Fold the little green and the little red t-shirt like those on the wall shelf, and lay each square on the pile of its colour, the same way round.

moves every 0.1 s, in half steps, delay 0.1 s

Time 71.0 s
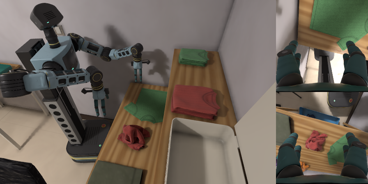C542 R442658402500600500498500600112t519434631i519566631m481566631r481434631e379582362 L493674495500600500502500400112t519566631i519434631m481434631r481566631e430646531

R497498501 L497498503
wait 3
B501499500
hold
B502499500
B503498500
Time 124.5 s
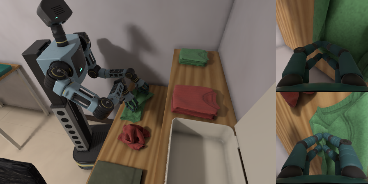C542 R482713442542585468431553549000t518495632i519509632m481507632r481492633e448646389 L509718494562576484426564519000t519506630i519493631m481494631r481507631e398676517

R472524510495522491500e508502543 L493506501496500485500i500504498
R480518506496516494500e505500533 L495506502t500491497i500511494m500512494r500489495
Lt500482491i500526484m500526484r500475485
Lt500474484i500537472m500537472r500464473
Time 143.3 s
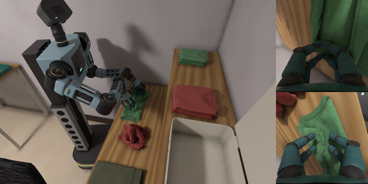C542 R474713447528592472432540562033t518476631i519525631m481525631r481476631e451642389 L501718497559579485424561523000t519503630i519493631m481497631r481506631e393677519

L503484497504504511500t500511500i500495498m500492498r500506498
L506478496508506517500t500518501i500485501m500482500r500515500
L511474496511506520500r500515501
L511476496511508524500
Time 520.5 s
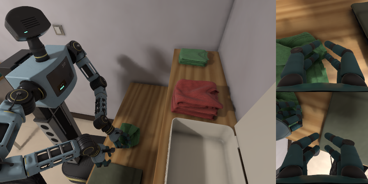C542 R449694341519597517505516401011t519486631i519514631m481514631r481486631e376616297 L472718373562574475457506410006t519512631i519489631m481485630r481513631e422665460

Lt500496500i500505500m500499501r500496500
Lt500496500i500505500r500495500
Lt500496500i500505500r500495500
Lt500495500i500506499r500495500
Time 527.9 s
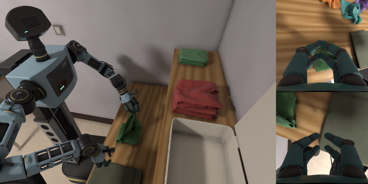C542 R449694341519597517505517401011t519486631i519514631m481514631r481486631e376616297 L489679410545579458462474411000t519503631i519494633m481488630r481502631e431660498

L531508570493500512500
L530514572493502512500
L530518572493502510500
L530522572493502510500e491486546
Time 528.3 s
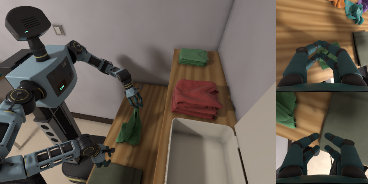C542 R449694341519597517505517401011t519486631i519514631m481514631r481486631e376616297 L494681422539580455463468413000t519503631i519494633m481488630r481502631e428659506

L529522569493500510500
L529526565493500512500
L524528561494500513500
L523532558495502511500
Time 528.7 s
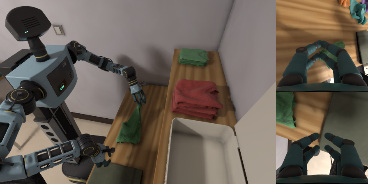C542 R449694341519597517505516401011t519486631i519514631m481514631r481486631e375616297 L499685433533581451465462414000t519503631i519494633m481488630r481502631e427657512

L524538556495500511500
L523544553495500511500
L522548551495500511500
L519548547495500511500
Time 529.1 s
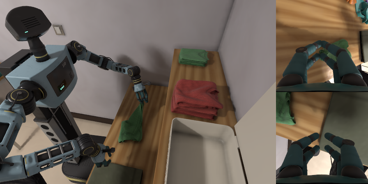C542 R449694341519597517505516401011t519486631i519514631m481514631r481486631e375616297 L503693442527581449468458415000t519503631i519494633m481488630r481502631e426657514

L516548544496500509500
L514546539
L512544533
L510544528500500500500
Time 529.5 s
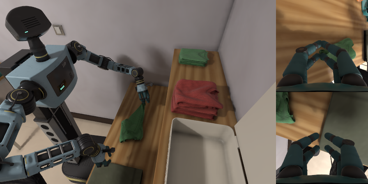C542 R449694341519597517505516401011t519486631i519514631m481514631r481486631e375616297 L506701448524581447469454416000t519503631i519494633m481488630r481502631e425657514

L509544526
L508542523
L506540522
L505536519
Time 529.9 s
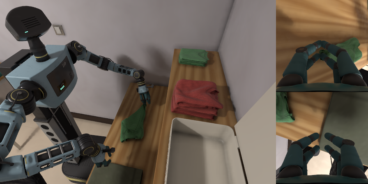C542 R449694341519597517505516401011t519486631i519514631m481514631r481486631e375616297 L507708452524581447469454416000t519503631i519494633m481488630r481502631e425658513

L503530514
L502520512
L499510506
hold
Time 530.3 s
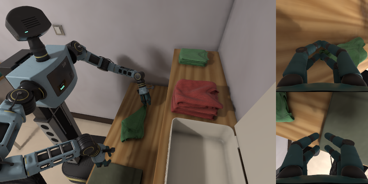C542 R449694341519597517505516401011t519486631i519514631m481514631r481486631e375616297 L508712454524581447469454416000t519503631i519494633m481488630r481502631e424658512

hold
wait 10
R501500507t500492500i500508500m500508500r500492500
R505500513498500499500
R510502526497502497500i500507500
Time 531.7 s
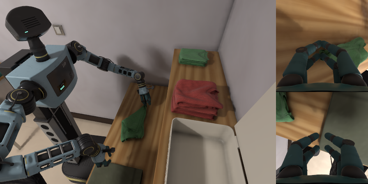C542 R450695341519597517505516401019t519482631i519517631m481517631r481483631e376616297 L508712454524581447469455416000t519503631i519494633m481488630r481502631e424659513

R518502538
R525504552496502494500
R529504563494504493500
R534506573493504491500
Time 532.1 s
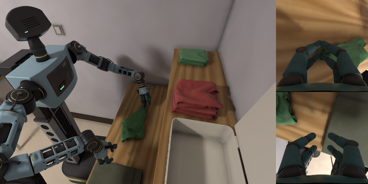C542 R453695348521597515504514401028t519478631i519522631m481522631r481478631e383619298 L508712454524581447469455416000t519503631i519494633m481488630r481502631e424659513

R537506579493504491500
R541508587493504491500e585528535
R543508591491506490500
R545508592491506490500
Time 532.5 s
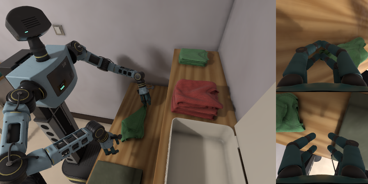C542 R460697361526596510502510401028t519478631i519522631m481522631r481478631e396624303 L508712454524581447469455416000t519503631i519494633m481488630r481502631e424658513

R544506593491504490500
R543506591491504490500
R542506588491504490500
R538506582493504491500
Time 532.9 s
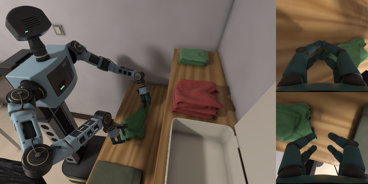C542 R468698376531595504499505400028t519478631i519522631m481522631r481478631e411629314 L508712454524581447469455416000t519503631i519494633m481488630r481502631e424658513

R535506574493504491500
R529506563495504491500
R524506554497504492500
R517504540498502495500
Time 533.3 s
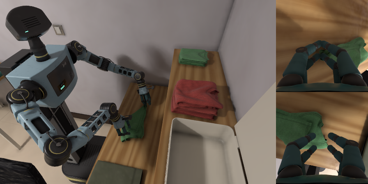C542 R474699389535594500497501400028t519478631i519522631m481522631r481478631e419633324 L508712454524581447469455416000t519503631i519494633m481488630r481502631e424658513

R510502526
R505500513499500497500
hold
hold
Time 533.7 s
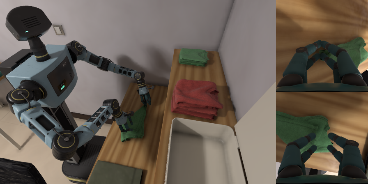C542 R476700393537593499496500400028t519478631i519522631m481522631r481478631e421634327 L508712454524581447469455416000t519503631i519494633m481488630r481502631e424658513

hold
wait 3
R497500497
hold
hold
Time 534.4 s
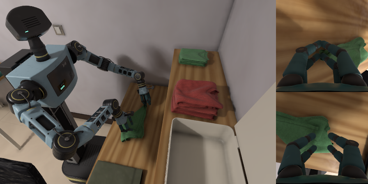C542 R476700393537593499496500400028t519478631i519522631m481522631r481478631e421634327 L508712454524581447469455416000t519503631i519494633m481488630r481502631e424658513

hold
R498498499
hold
hold
hold
hold
hold
hold
hold
hold
hold
hold
hold
hold
hold
hold
hold
hold
hold
hold
hold
hold
hold
hold
hold
hold
hold
hold
hold
hold
hold
hold
hold
Lr500464470
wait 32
R504500500r500499500
R513502499499502497500
R526504500499506497500
